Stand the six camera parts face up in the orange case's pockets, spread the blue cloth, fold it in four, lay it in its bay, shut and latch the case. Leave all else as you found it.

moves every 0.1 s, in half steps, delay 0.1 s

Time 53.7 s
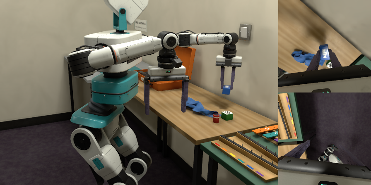C518 R526605501500600500402500480128e456553481 L615619631501600499595499469038e567559689

L424500599502486504500
L425500601500486504500
L427500600499484503500
L426502602501484502500
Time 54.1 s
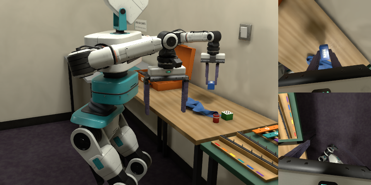C518 R526605501500600500402500480128e456553481 L599619653501600499598499480038e556561715

L427502602502486504500e425504592
L429500601502486504500e418502584
L430500603501484502500e406504580
L431502605501484502500
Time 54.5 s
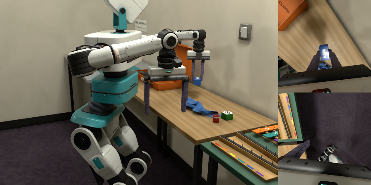C518 R526605501500600500402500480128e456553481 L583619676501600500600499491038e537562735

L433500606502484504500
L436500607502486504500
L437500609501486502500
L439500610500484500500
